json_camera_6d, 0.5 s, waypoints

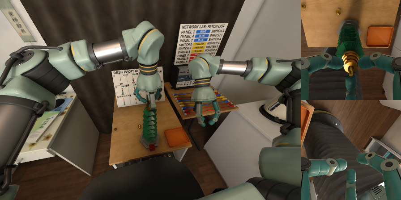R 235 93 430, 13 99 9, 17 7 -98, 22, tips 0 -16 133, 18 10 147, -18 11 146. L -2 13 439, 3 74 67, 73 -47 50, 27, tips 0 22 132, 19 -11 132, -19 -11 132. Base. Camera 614, 0 -75 -66
{"right": {"position": [0.235, 0.093, 0.430], "rotation": [0.977, -0.144, 0.157, 0.168, 0.068, -0.983], "gripper": 0.022, "thumb": [0.000, -0.016, 0.133], "index": [0.018, 0.010, 0.147], "middle": [-0.018, 0.011, 0.146]}, "left": {"position": [-0.002, 0.013, 0.439], "rotation": [-0.685, -0.476, 0.551, 0.728, -0.474, 0.495], "gripper": 0.027, "thumb": [0.000, 0.022, 0.132], "index": [0.019, -0.011, 0.132], "middle": [-0.019, -0.011, 0.132]}, "base": [0.000, 0.000, 0.000]}

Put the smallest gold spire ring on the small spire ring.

{"right": {"position": [0.235, 0.093, 0.430], "rotation": [0.977, -0.144, 0.157, 0.168, 0.069, -0.983], "gripper": 0.022, "thumb": [0.000, -0.016, 0.133], "index": [0.018, 0.009, 0.148], "middle": [-0.018, 0.010, 0.146]}, "left": {"position": [-0.141, 0.068, 0.539], "rotation": [-0.496, -0.566, 0.659, 0.868, -0.340, 0.361], "gripper": 0.027, "thumb": [0.000, 0.022, 0.132], "index": [0.018, -0.010, 0.132], "middle": [-0.018, -0.010, 0.132]}, "base": [0.000, 0.000, 0.000]}
